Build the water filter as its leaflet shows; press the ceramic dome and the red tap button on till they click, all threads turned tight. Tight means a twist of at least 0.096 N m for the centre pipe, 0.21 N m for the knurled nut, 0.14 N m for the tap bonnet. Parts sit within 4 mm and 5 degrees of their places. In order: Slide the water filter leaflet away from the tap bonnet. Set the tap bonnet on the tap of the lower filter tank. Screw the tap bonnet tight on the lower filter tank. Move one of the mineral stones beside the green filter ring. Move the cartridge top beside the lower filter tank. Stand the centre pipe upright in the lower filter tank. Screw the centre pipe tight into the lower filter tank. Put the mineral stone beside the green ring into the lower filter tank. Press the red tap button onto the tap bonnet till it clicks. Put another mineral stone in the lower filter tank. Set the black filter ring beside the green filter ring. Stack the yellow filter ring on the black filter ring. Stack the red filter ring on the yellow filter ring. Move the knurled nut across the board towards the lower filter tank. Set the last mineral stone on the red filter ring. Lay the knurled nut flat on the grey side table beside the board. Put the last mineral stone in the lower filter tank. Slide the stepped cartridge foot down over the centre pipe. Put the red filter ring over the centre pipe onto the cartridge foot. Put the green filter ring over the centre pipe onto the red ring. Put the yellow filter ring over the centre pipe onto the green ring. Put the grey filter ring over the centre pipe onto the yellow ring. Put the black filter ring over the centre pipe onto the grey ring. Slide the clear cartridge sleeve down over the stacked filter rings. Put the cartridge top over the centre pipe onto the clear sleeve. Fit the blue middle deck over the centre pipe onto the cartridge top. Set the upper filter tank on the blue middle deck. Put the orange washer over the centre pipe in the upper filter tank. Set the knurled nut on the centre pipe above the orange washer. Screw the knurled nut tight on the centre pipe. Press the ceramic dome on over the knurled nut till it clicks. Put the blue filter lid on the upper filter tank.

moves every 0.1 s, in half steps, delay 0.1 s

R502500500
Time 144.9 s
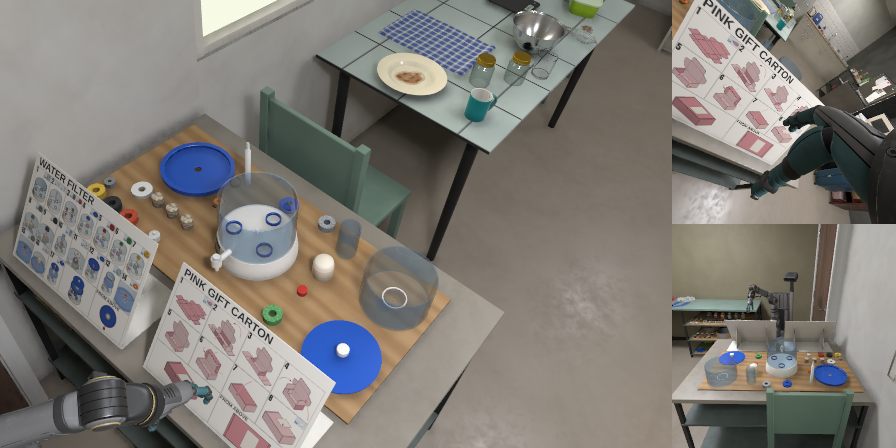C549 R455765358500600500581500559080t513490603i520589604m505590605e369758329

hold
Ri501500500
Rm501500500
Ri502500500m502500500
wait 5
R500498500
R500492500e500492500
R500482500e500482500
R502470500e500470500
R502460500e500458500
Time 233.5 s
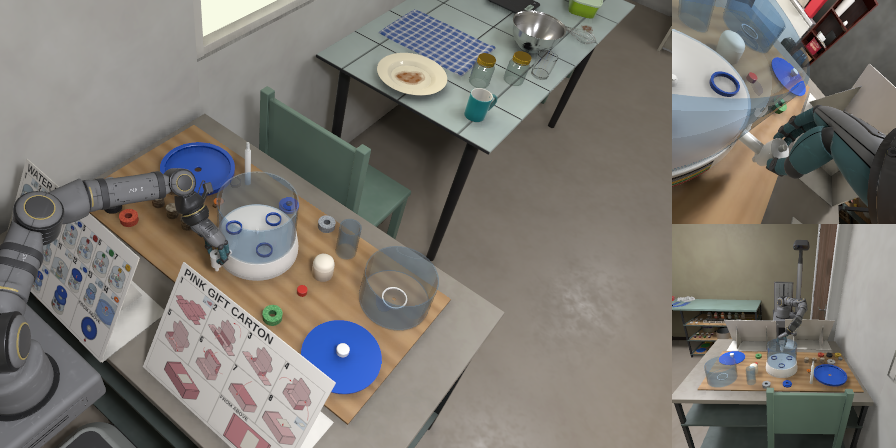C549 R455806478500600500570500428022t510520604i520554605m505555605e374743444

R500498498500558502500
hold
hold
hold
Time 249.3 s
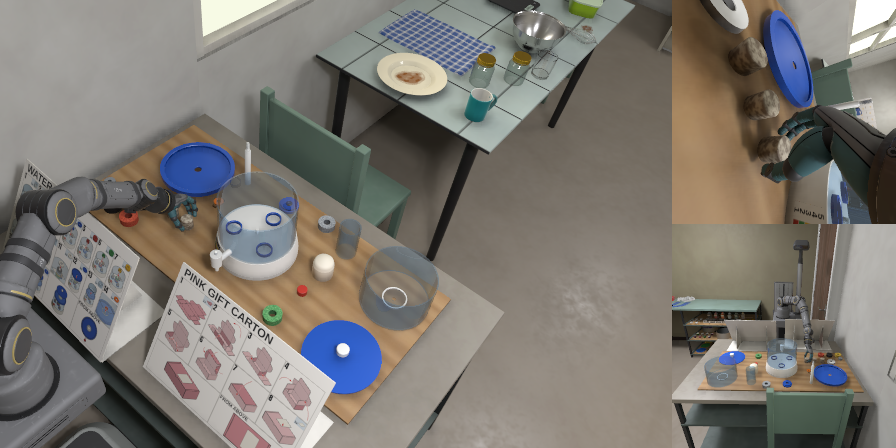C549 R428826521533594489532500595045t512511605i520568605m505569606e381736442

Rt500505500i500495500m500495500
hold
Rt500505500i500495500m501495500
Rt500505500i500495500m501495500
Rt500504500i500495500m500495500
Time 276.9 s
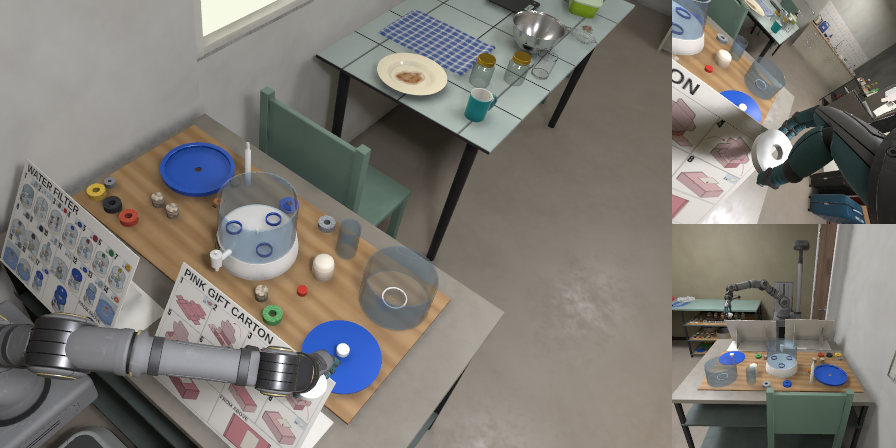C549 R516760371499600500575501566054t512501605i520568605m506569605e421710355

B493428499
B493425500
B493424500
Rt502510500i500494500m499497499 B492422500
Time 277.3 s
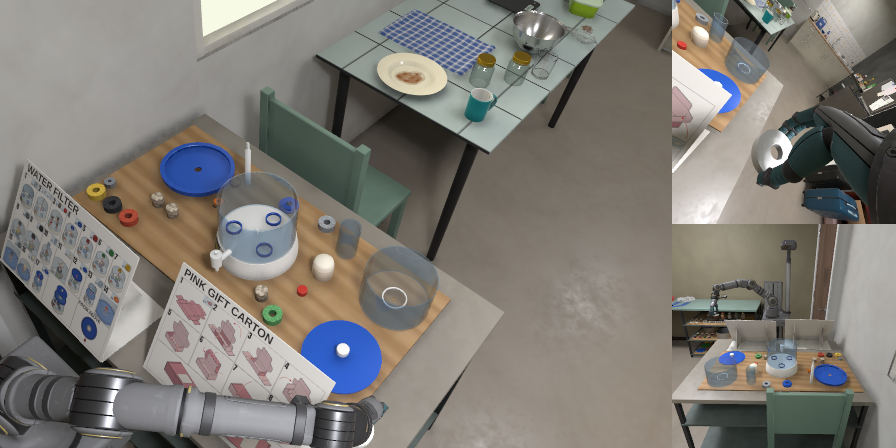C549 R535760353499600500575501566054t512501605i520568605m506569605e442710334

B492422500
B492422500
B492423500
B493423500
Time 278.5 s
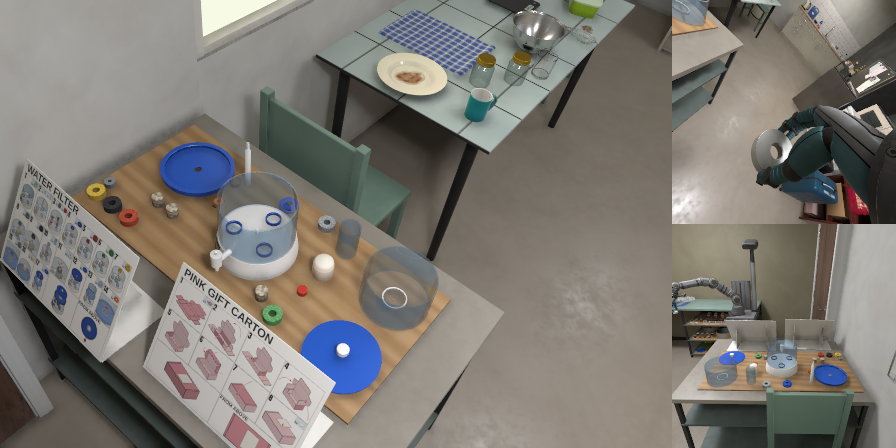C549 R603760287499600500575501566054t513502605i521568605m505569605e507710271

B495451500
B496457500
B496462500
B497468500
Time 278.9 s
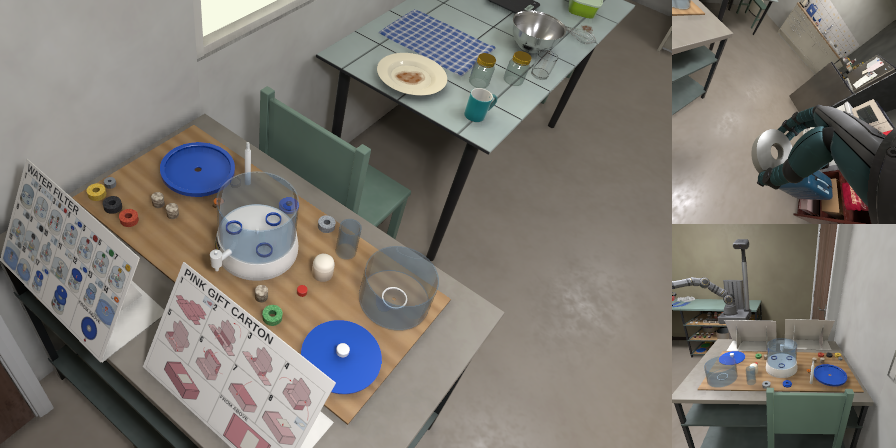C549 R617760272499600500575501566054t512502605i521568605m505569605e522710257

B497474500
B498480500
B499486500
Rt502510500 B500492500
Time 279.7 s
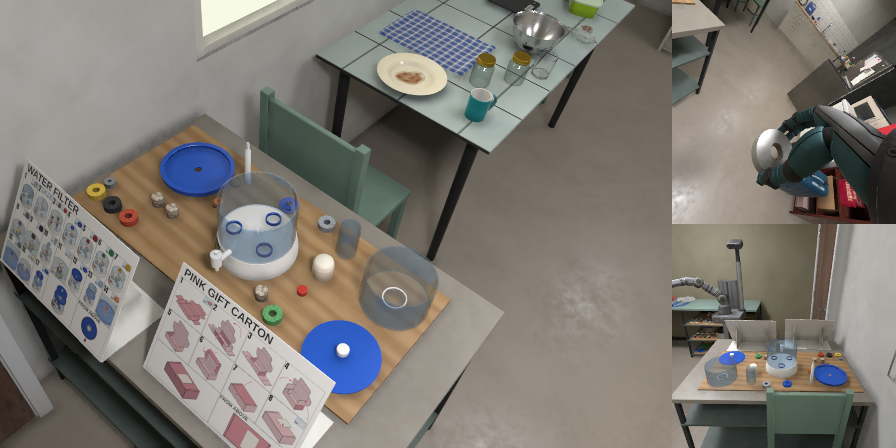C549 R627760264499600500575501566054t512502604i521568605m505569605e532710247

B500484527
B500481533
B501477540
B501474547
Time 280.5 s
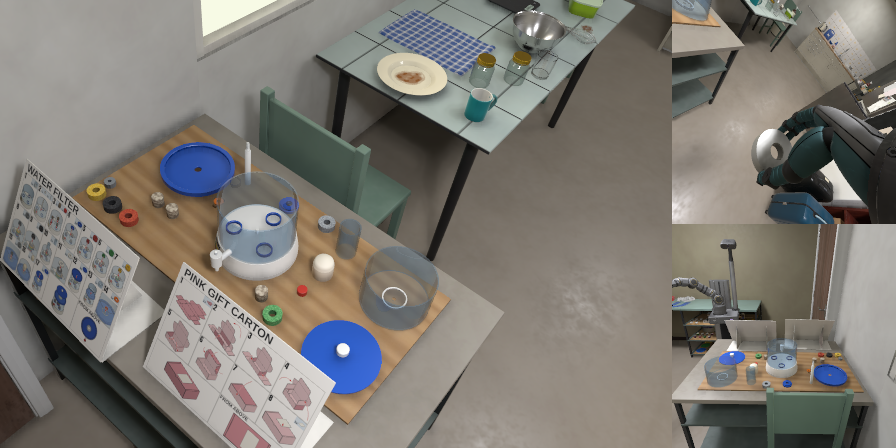C549 R636760287499600500559501581054t513502604i521568605m505569605e547710251

B503459573
B503456577
B503455581
B503453584
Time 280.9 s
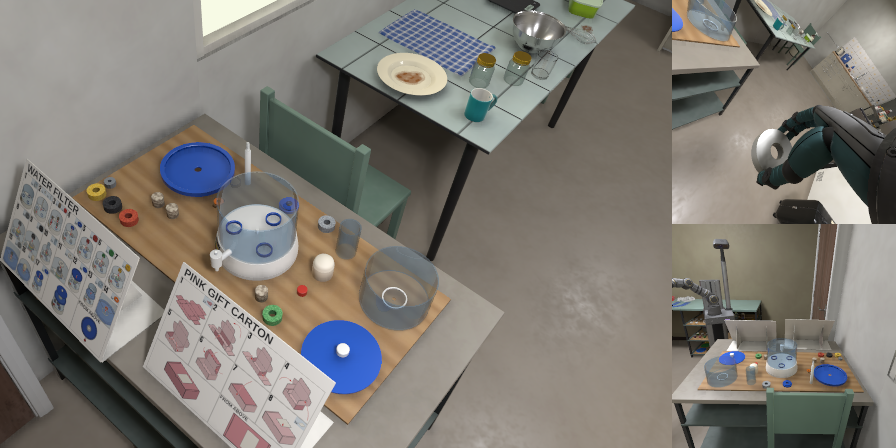C549 R640760311499600500541501591054t513502604i521568605m505569605e560710257

B504452586
B504450588
Rt500509500i499493499 B504450589
B504450590
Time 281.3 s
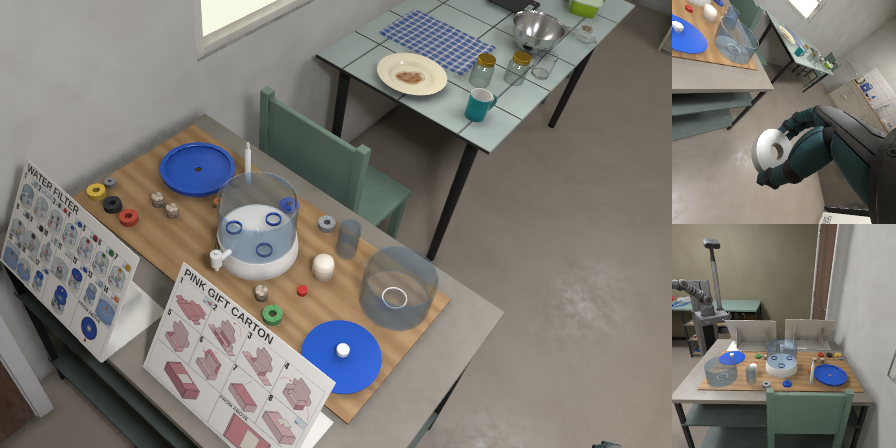C549 R639760335499600499520501598054t513502604i521568605m505569605e574710267

B505450590
B504450589
B504450588
B504451586
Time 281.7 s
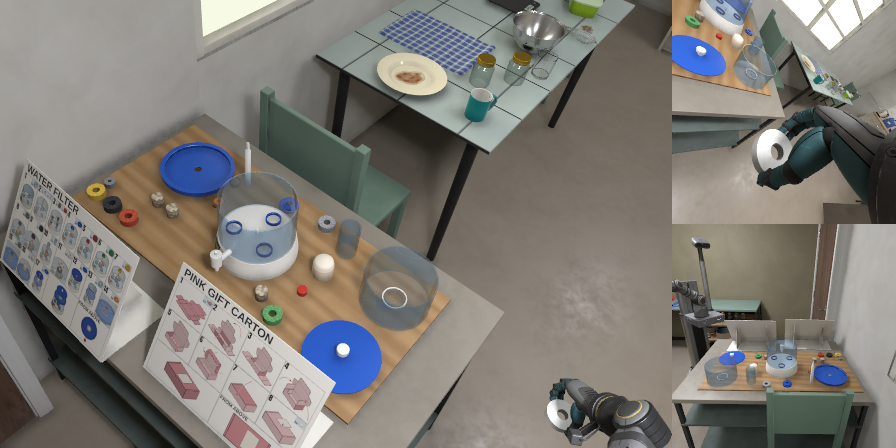C549 R629760368499600499492501600054t512501604i520568605m505568605e585710282

B504453584
B503455581
B503457578
B503458574
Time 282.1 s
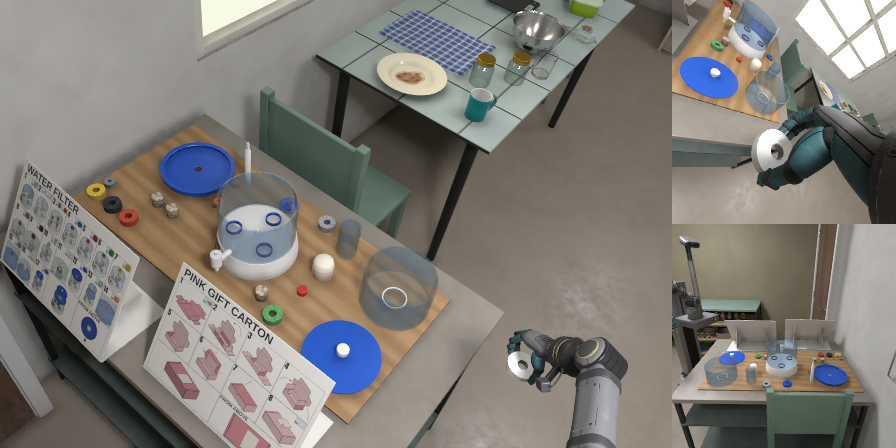C549 R614760391499600499468501595054t512501604i520568605m505568605e592710297

B503461569
B502464564
B501467559
B501470553
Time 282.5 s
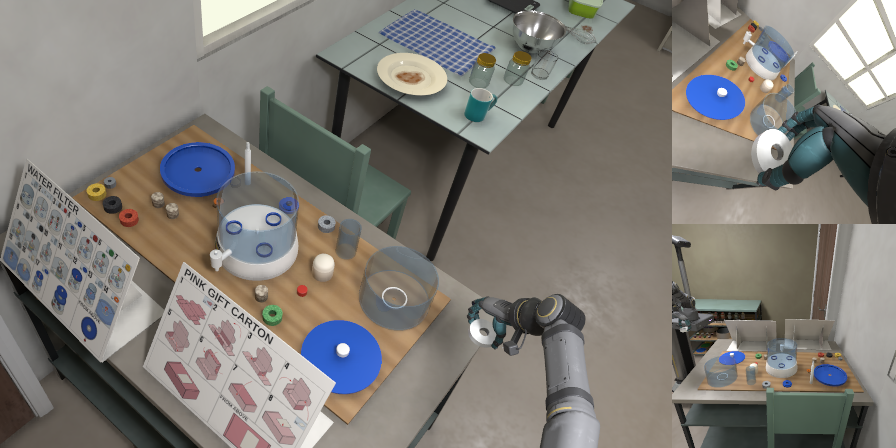C549 R598760408500600499450501586054t512501604i520568605m505568605e594710311

B501473547
B501477541
B501481534
B501485527
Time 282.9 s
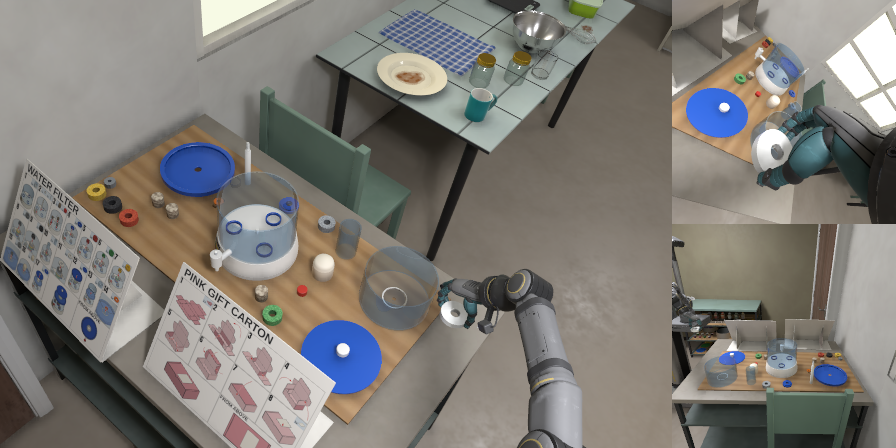C549 R584760417500600499438501579054t512501604i520568605m505568605e595710321

B500489520
B500493513
B500496506
B500496502
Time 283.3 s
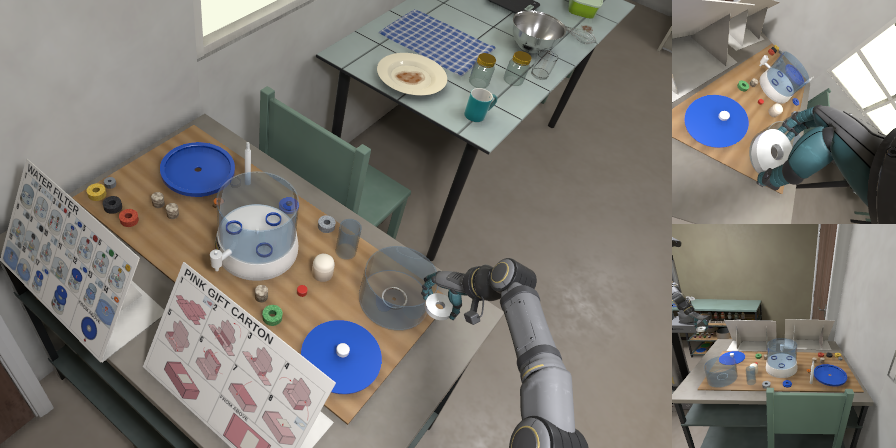C549 R578760421500600499433501575054t512501604i520568605m505568605e594710325

B500493500
B500486499
B500479499
B500472500
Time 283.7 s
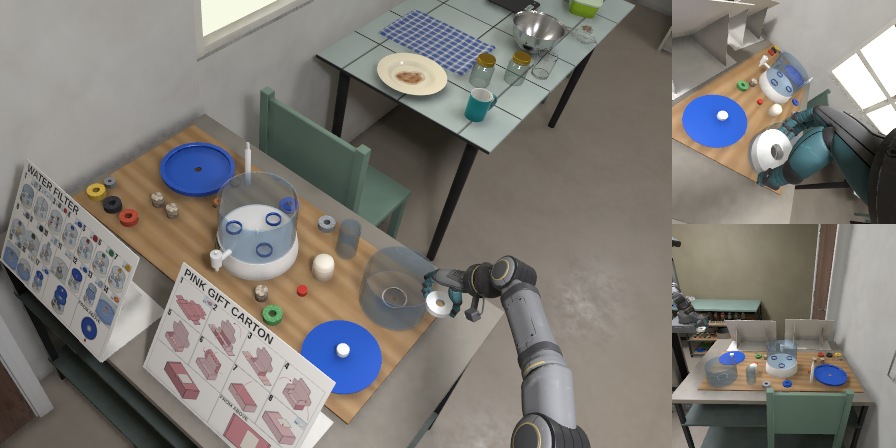C549 R579760423500600499433501574054t512501604i520568605m505568605e596710328

B500467500
B500461500
B500456500
B500450500
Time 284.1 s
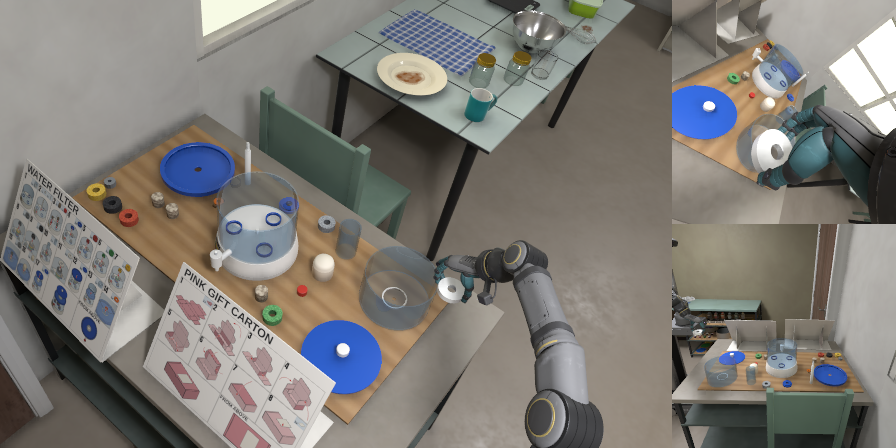C549 R586760431500600499433501574054t512501604i520568605m505568605e604710338

B500446500
B500441500
B500437500
B500433500
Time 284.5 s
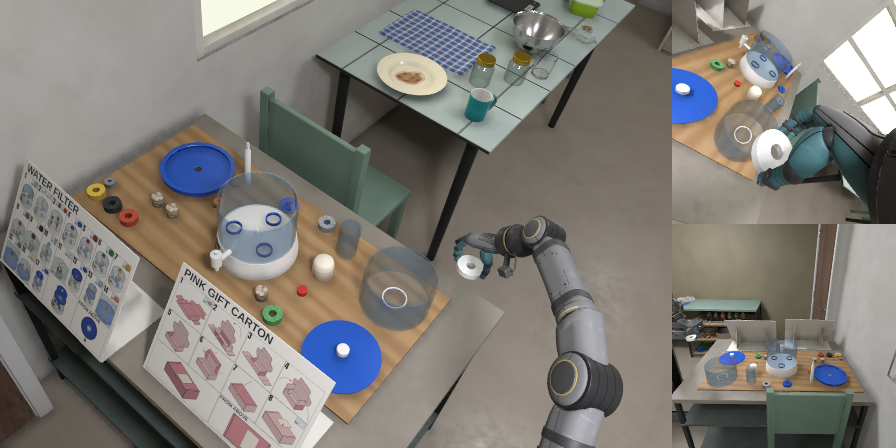C549 R601760450500600499433501574054t512501604i520568605m505568605e618710355

B500430500
Rt500510501i499494500m501497499 B500427500
B500425500
B500424500
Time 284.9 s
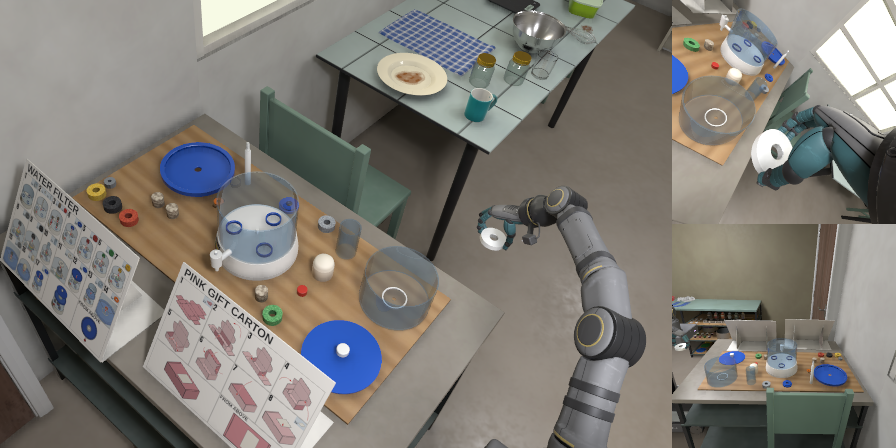C549 R618760473500600499433501574054t512501604i520568605m505568605e635710378

B500423500
B500422500
B500422500
B500422500
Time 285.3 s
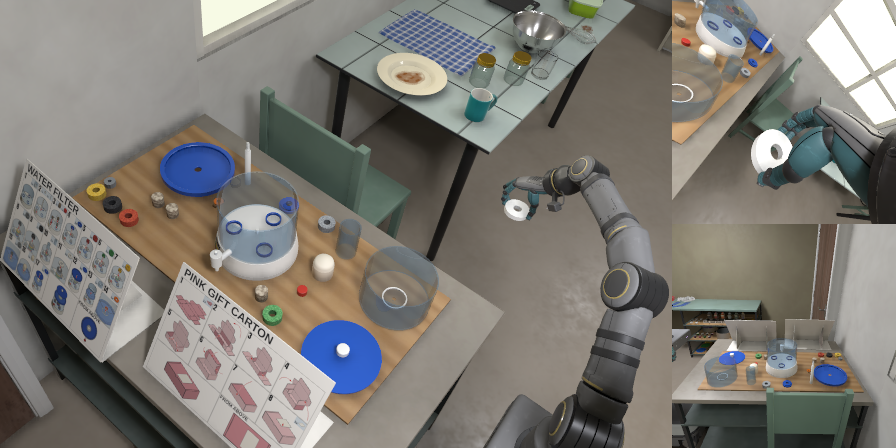C549 R638760498500600499433501574054t512501605i520568606m506569605e655710403

B500423500
B500425500
B500427500
Rt502510500i499493499 B500430500
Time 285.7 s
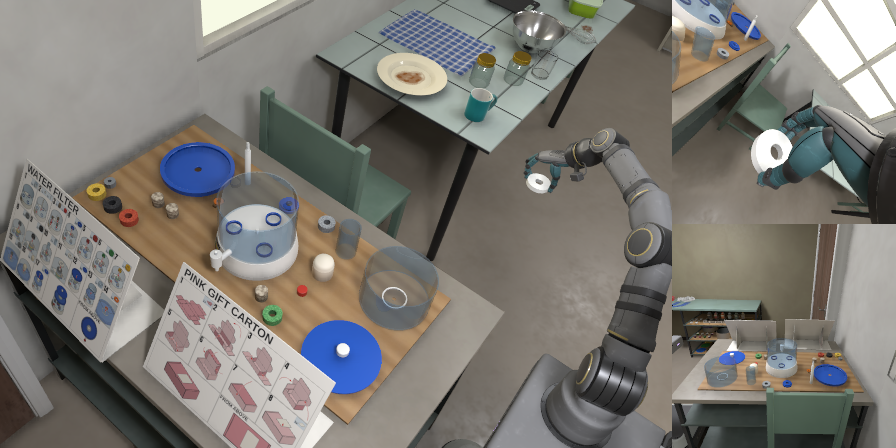C549 R657760523500600499433501574054t512501605i520568606m506569605e674710428

B500433500
B500437500
B500440500
B500445500
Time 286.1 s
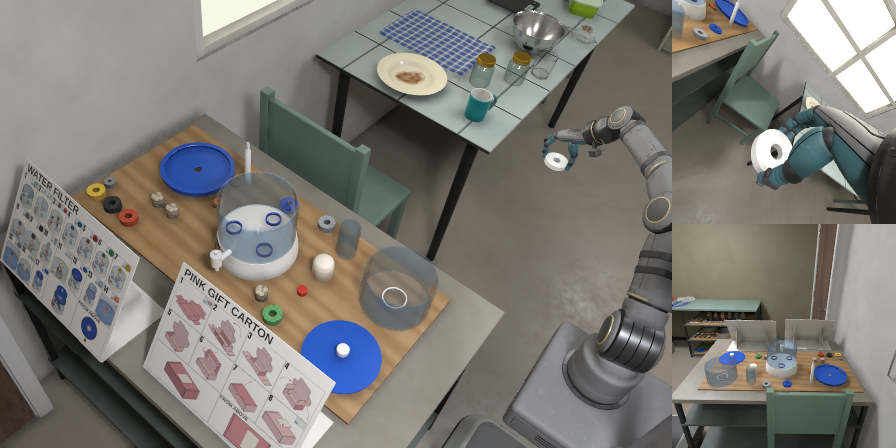C549 R675760545500600499433501574054t513501604i520568605m506568605e691710450

B500450500
B500455500
B500460500
B500466500
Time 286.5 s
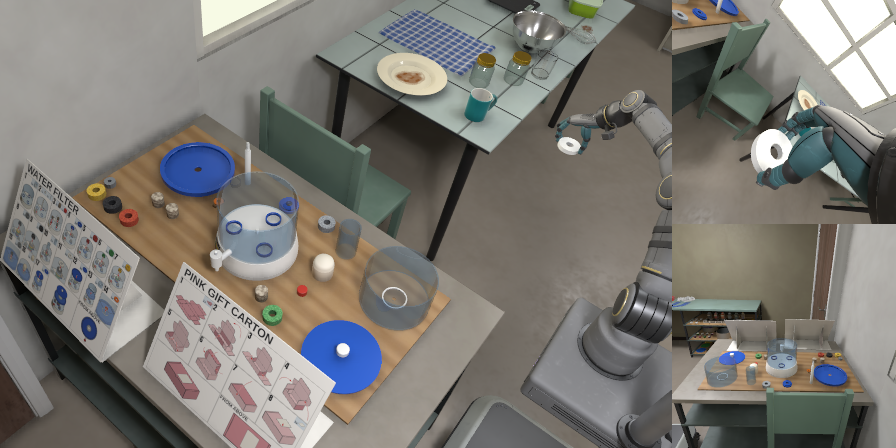C549 R688760561500600499433501574054t513501604i520568605m506568605e704710466

B500472500
B500478500
B500485500
B500491500
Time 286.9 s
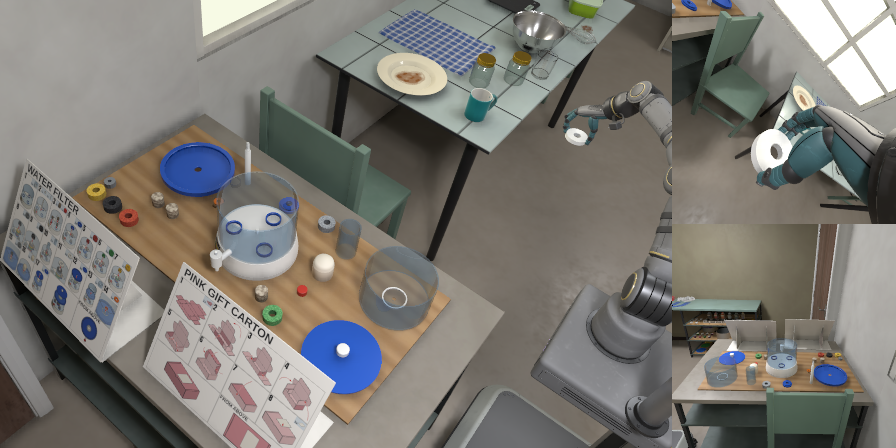C549 R695760571500600499433501574054t513501604i520568605m506568605e712710476

R498498498500500500500
R498498498 B500497504
B500494511
B500490519
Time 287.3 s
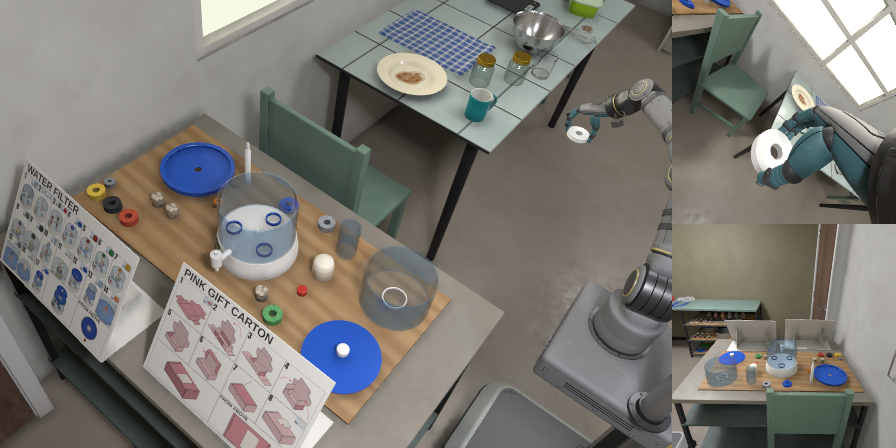C549 R696760573500600499433501574054t513501604i520568605m506568605e713710478

B500486526
B500482533
Rt500510501 B501478540
B501474546
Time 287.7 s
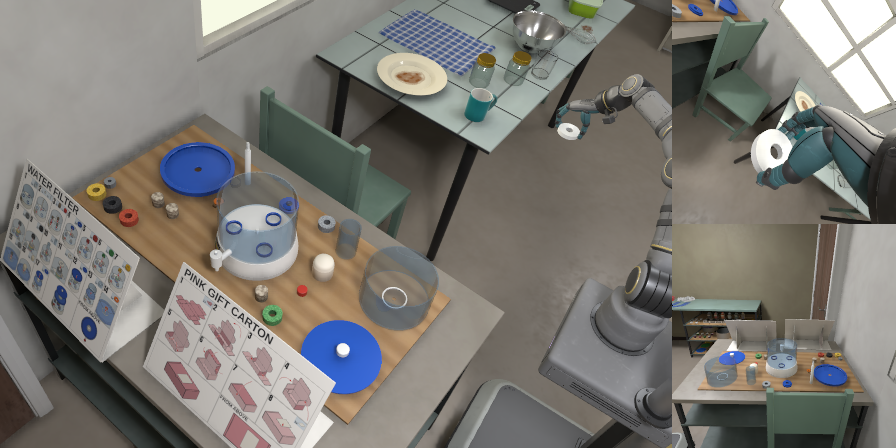C549 R690760575500600499429501570054t513501604i520568605m506568605e712710482

B502471552
B502468558
B502466563
B502463568
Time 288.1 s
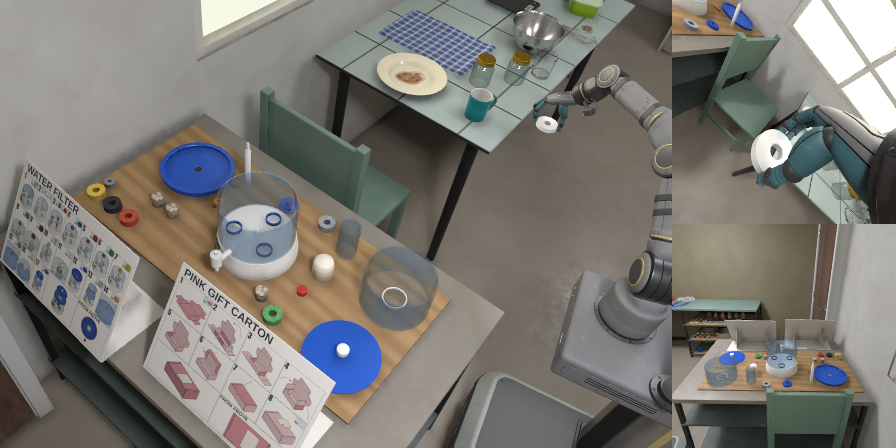C549 R673760581500600499419501558054t512501605i520568605m506568605e709710492

B502461573
B503458577
B503456580
B504454583
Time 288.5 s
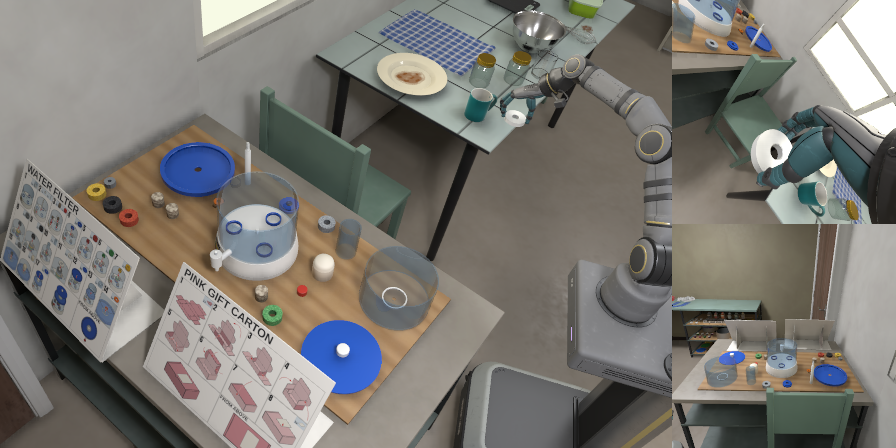C549 R652760584500600499410501543054t512501605i520568605m506568605e703710505

B504453586
B504452588
B504452589
B504451590
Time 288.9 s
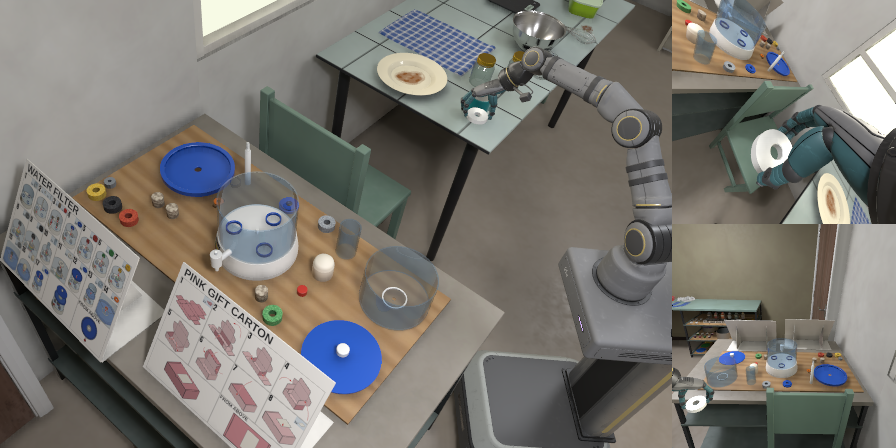C549 R621760582501600499401501517054t512501605i520568605m506568605e693710518

B504451590
B504451590
B504452588
B504453587
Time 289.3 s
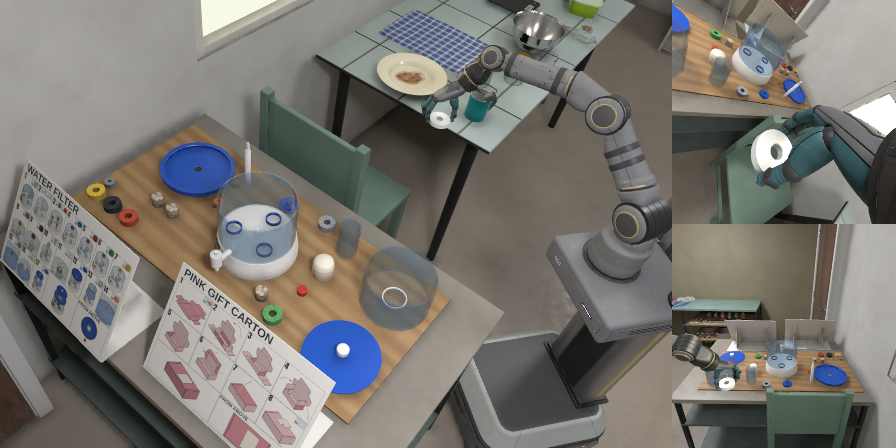C549 R593760572501600499400501491054t512501605i520568605m506568605e678710528

B503454585
B503455582
B503457578
B503459575
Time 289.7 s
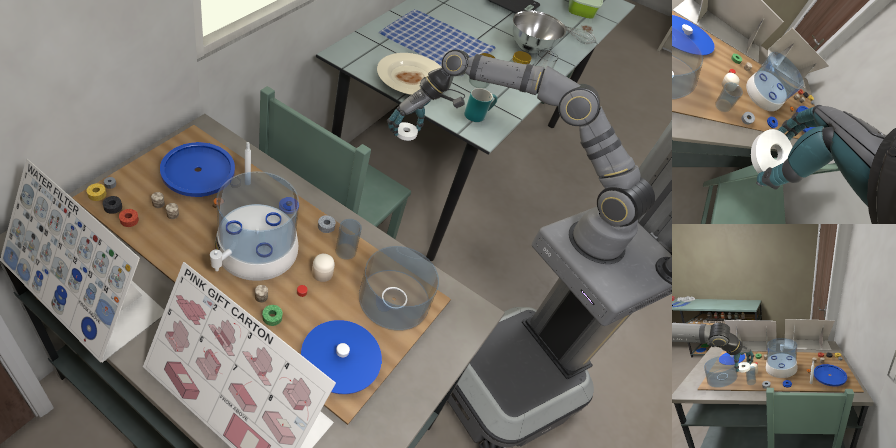C549 R569760556501600499405501468054t512501605i520568605m506568605e663710535

B503462571
B502464566
B502467561
B502470556
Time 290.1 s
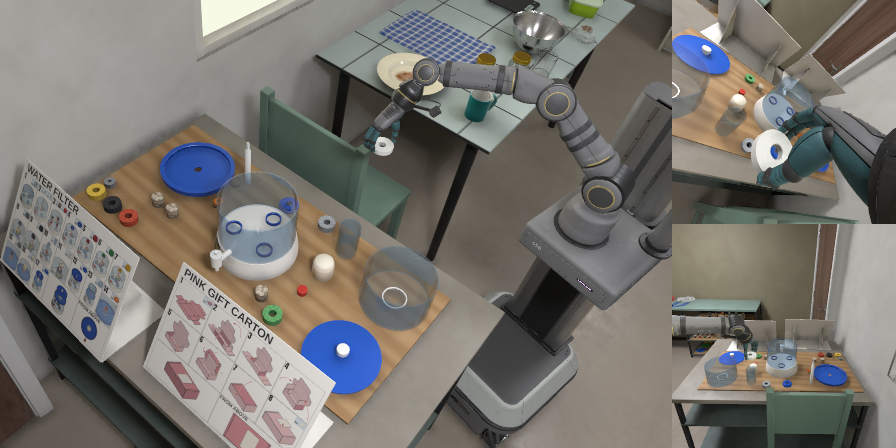C549 R552760539501600499414501449054t512501605i520568605m506568605e649710537

B502473550
B501476543
B500480536
B500484530
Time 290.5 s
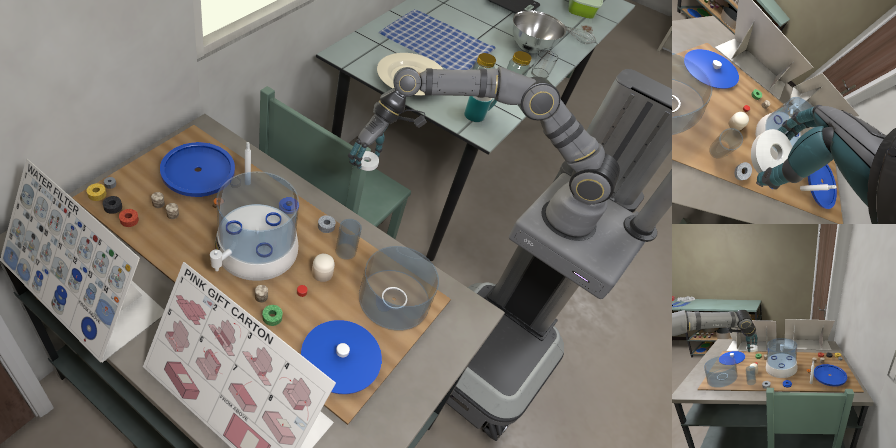C549 R543760525501600500422501437054t512501605i520568605m506568605e639710537

B500488523
B500491516
B500495508
hold
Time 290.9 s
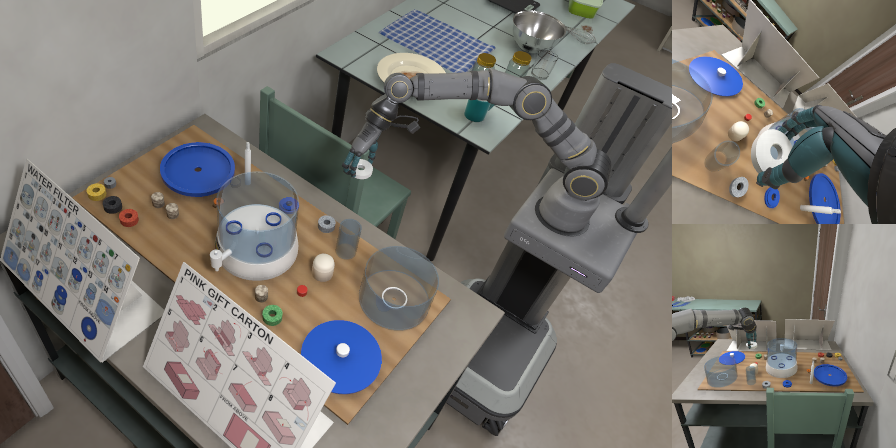C549 R539760517501600500427501432054t512501605i520568605m506568605e634710536

hold
hold
hold
hold
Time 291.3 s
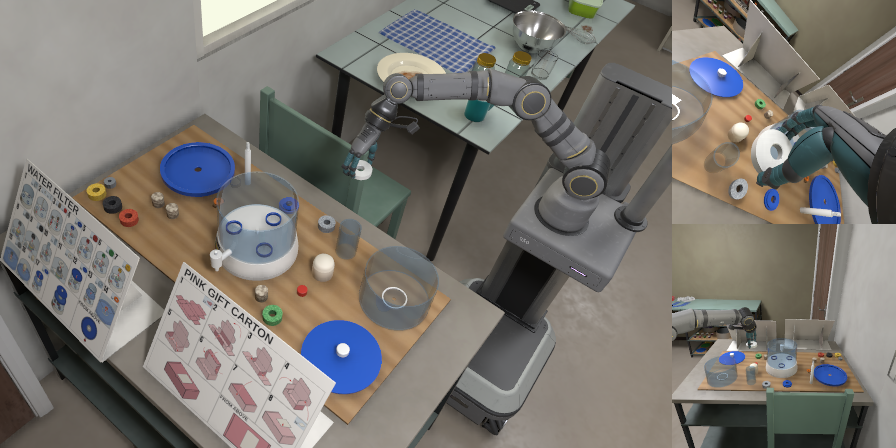C549 R539760517501600500427501431054t512501605i520568605m506568605e634710536

B500497500
B502489499
B504476498
B506463497
B507451497
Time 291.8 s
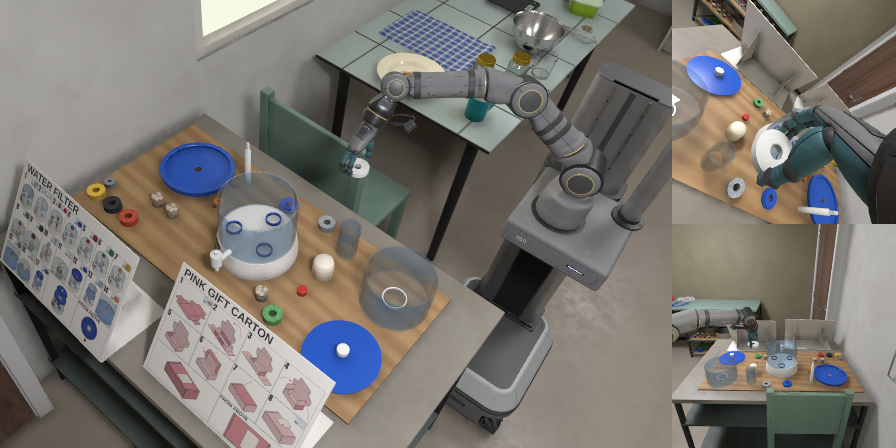C549 R536759519501600500427501432054t512501605i520568605m506568605e630710538

B508443496
B509437496
B510434495
B510433495
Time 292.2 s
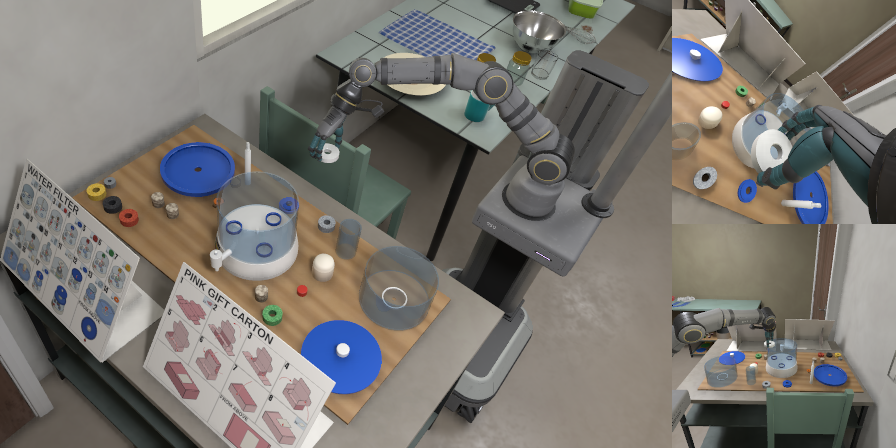C549 R515760532501600500426501432054t512501605i520568605m506568605e610710550

B509435495
B509440496
B508448497
B506458497
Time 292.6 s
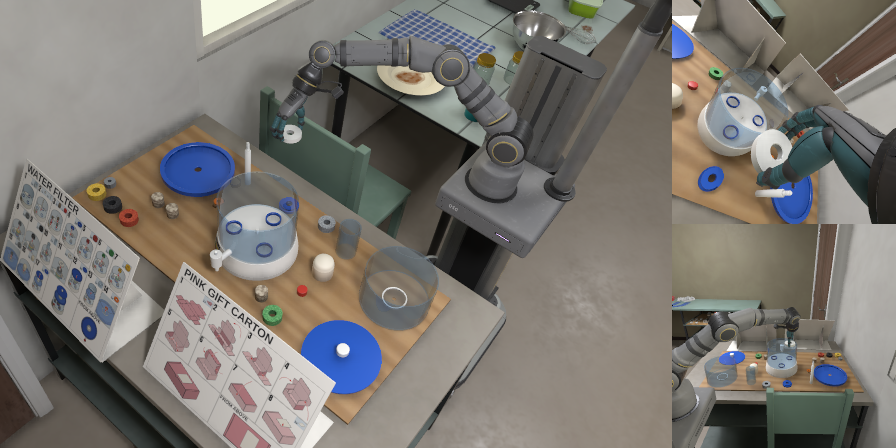C549 R491760547501600500426501433054t512501605i520568605m506568605e587710563

B504470498
B503483499
hold
hold
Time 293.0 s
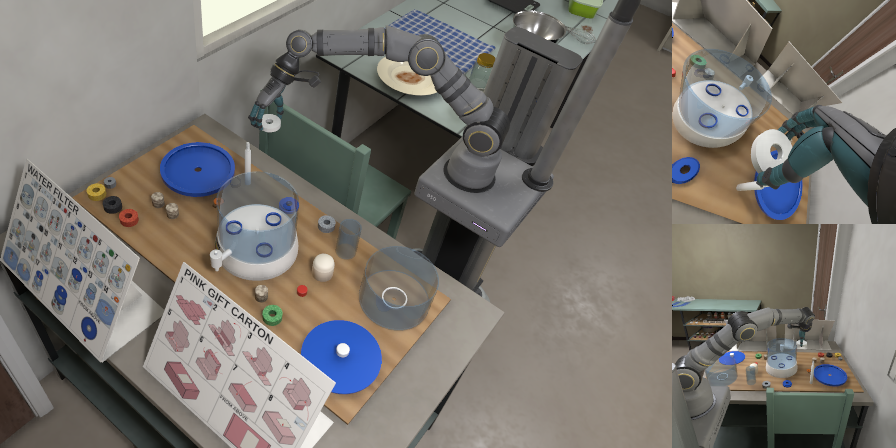C549 R479760555501600500425501434054t512501605i520568605m506568605e575710570

hold
hold
hold
hold
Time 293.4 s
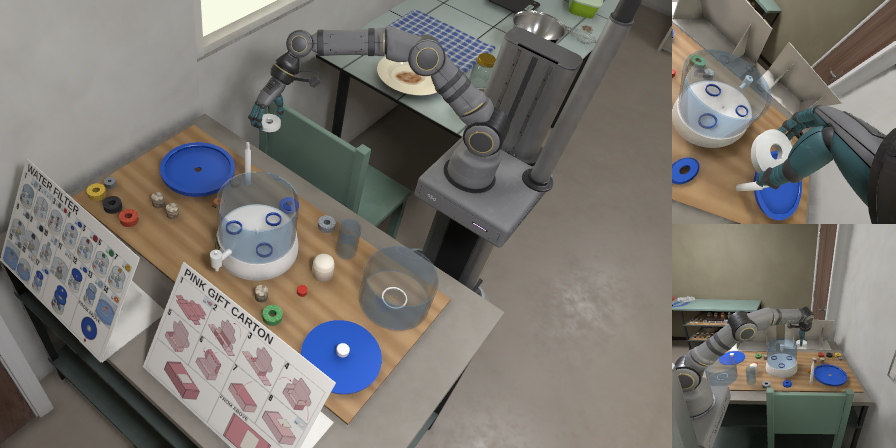C549 R480760554501600500425501434054t512501605i520568605m506568605e575710570

hold
B502500500
B508500499
B512500498
B510500498
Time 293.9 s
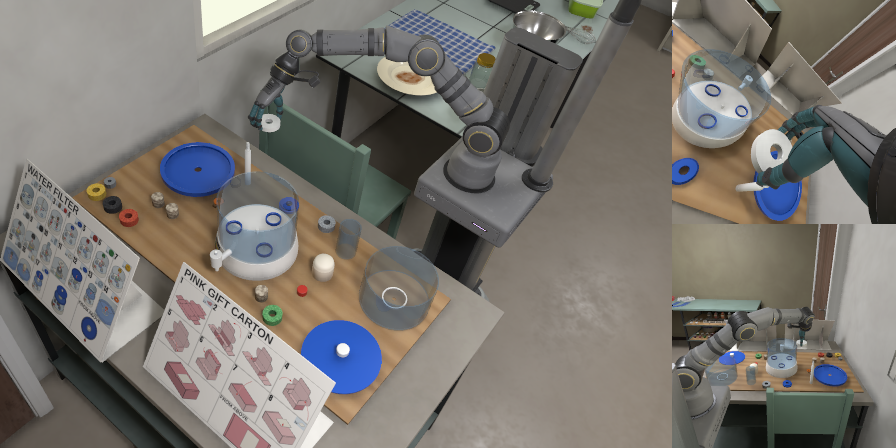C549 R479760554501600500425501434054t512501605i520568605m506568605e574710570

hold
hold
hold
hold
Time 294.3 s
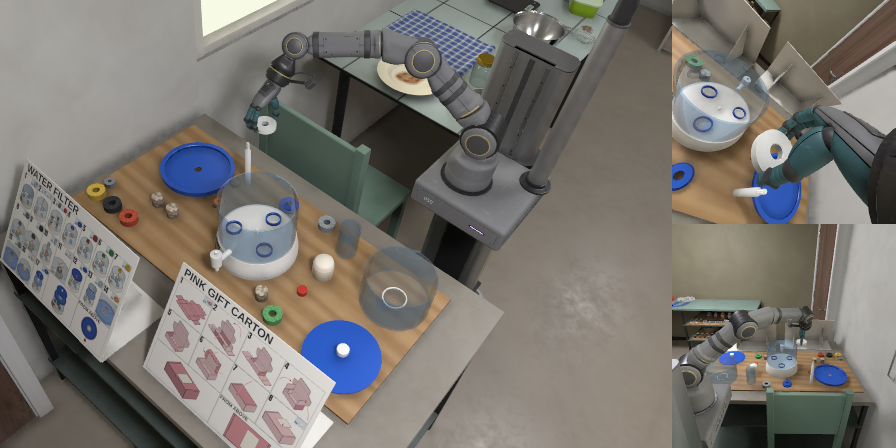C549 R477760552501600500425501434054t512501605i520568605m506568605e572710568

hold
R500518498
R500538500t501510500i500494500m499498500
R500568500
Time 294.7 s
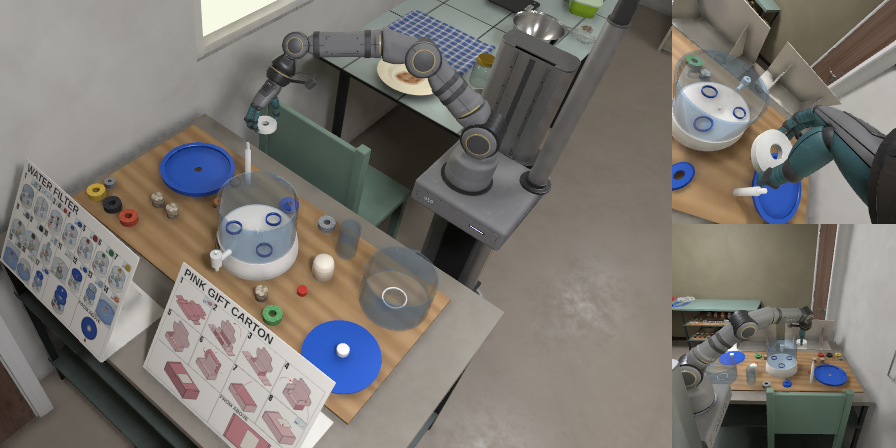C549 R477760552501600500425501434054t512501605i520568605m506568605e573710568

R500590500
R500610500
R500622500
R500630500
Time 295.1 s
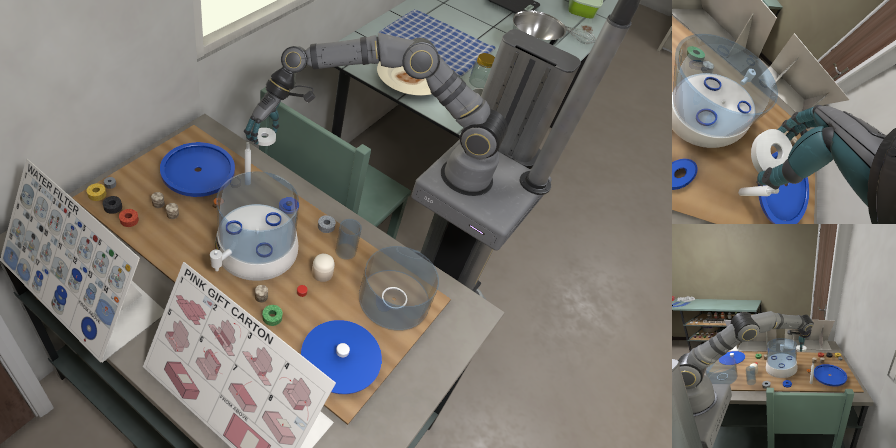C549 R477772552501600500425501434054t512502605i521568606m505569605e571712570

R500634500
R500634498
R500634498
R502634498
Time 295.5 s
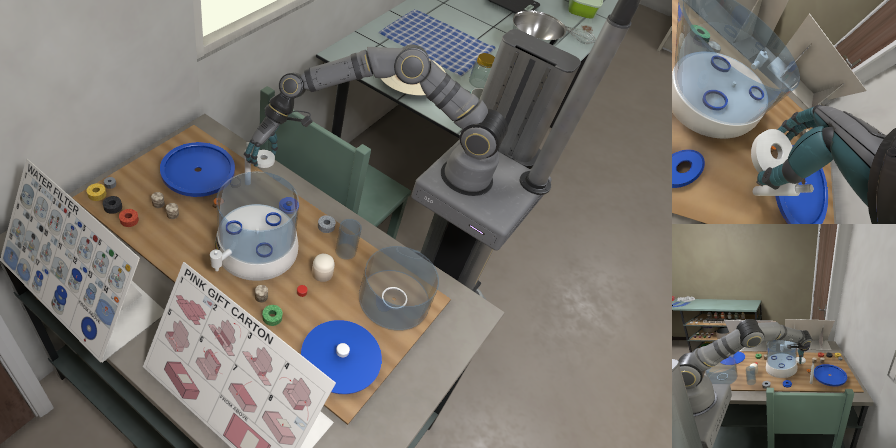C549 R477790552501600500425501434054t512502605i521568606m505569605e568719572

R502632500
R502620500
R500606500
R500584498
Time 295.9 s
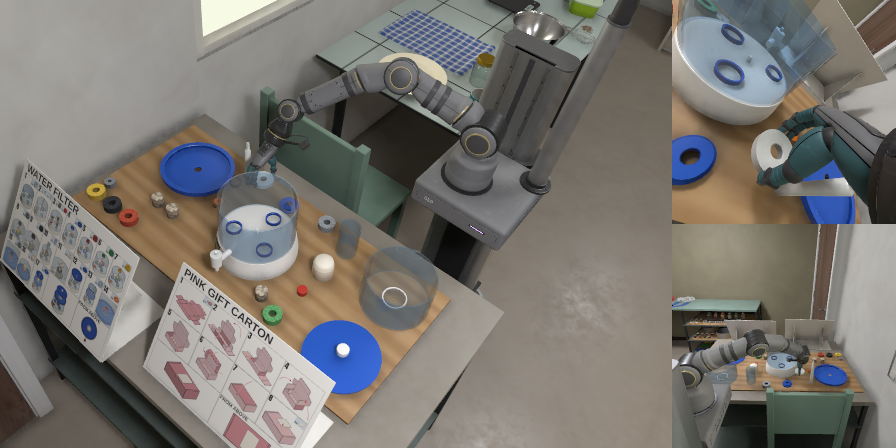C549 R477813552502600500425501434054t512502605i521568606m505569605e564730574

R500562500
R500538500
hold
hold
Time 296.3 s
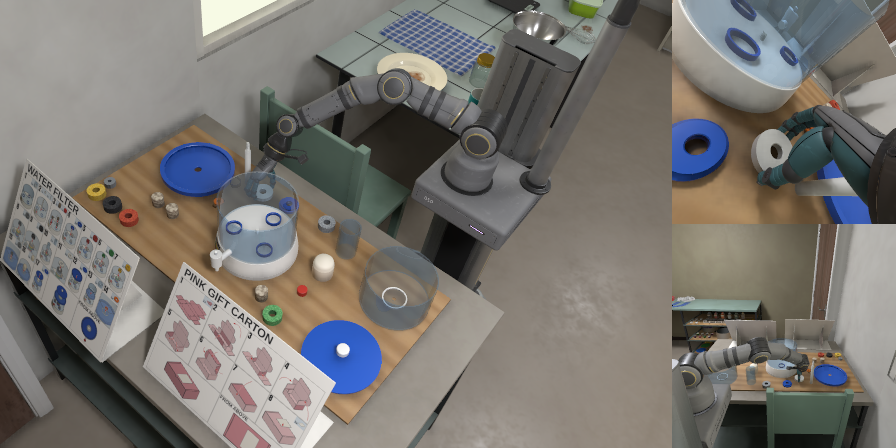C549 R477825553501600500425501434054t512502605i521568606m505569605e562738574

R500500498
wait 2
R500502498
R502506500500500502500
R502510500
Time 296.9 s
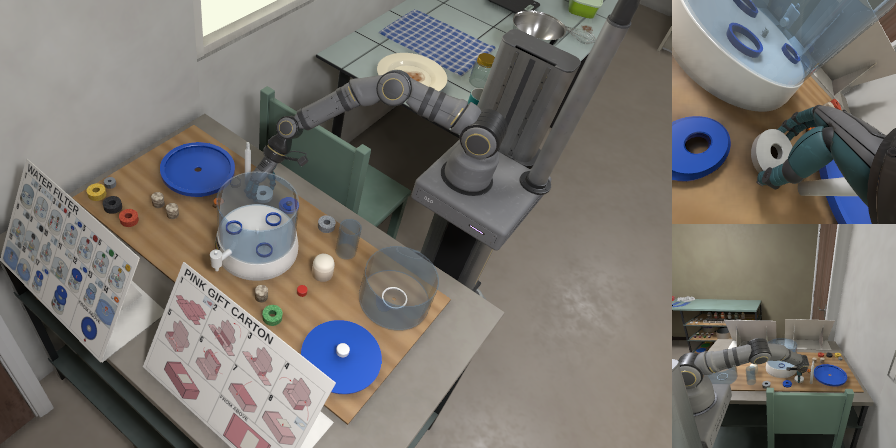C549 R477826552501600500425501434054t512502605i521568606m505569605e561739574

R502512500
R500514500
R500514498
R500510498
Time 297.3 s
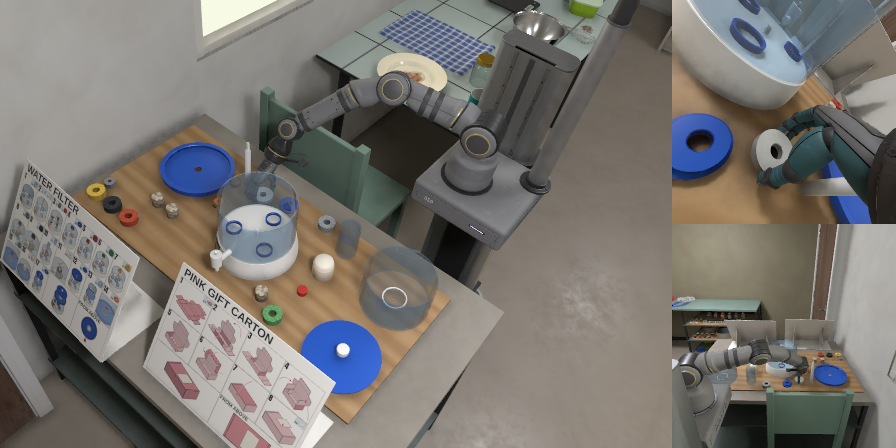C549 R477828553500600500425500434054t512502605i521568606m505569605e561740575

R500506498
hold
hold
hold
